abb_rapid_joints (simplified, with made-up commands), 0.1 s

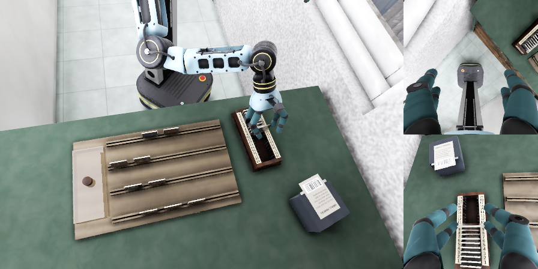R joints 38 40 -24 93 23 -88 150, 614 -384 133, 51 -30 -81, -65 -75 -13, 45, tips 19 -31 131, 19 31 131, -19 32 131, -19 -32 131. L joints 120 6 -99 65 -61 98 -32, 494 -4 335, 0 0 -100, 0 -100 0, 112, tips 19 66 131, 19 -66 131, -19 -66 131, -19 66 131. Torso joints 678. Base. Camera 556 -771 759, -14 38 -92, 84 54 10
T_ROB_R: MoveAbsJ [37.9,40.1,-24.1,92.6,23.1,-88.4,149.6], v10, fine, tool0;
T_ROB_R: g_MoveTo 45.4;
T_ROB_R: Set_thumb [18.6,-31.1,130.8];
T_ROB_R: Set_index [18.6,30.5,131.0];
T_ROB_R: Set_middle [-18.6,31.9,130.9];
T_ROB_R: Set_ring [-18.6,-31.6,130.8];
T_ROB_L: MoveAbsJ [120.0,6.1,-99.4,64.5,-60.6,97.7,-32.1], v10, fine, tool0;
T_ROB_L: g_MoveTo 111.7;
T_ROB_L: Set_thumb [18.6,66.1,131.0];
T_ROB_L: Set_index [18.6,-66.1,131.0];
T_ROB_L: Set_middle [-18.6,-66.1,131.0];
T_ROB_L: Set_ring [-18.6,66.1,131.0];
Set_torso [678.4];
Set_base [0.0,0.0,0.0];

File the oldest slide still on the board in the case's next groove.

T_ROB_R: MoveAbsJ [37.1,39.3,-24.5,93.2,22.5,-87.9,150.4], v80, fine, tool0;
T_ROB_R: g_MoveTo 45.9;
T_ROB_R: Set_thumb [18.6,-30.5,130.8];
T_ROB_R: Set_middle [-18.6,27.9,130.9];
T_ROB_R: Set_ring [-18.6,-29.0,130.3];
Set_base [0.1,0.2,0.0];
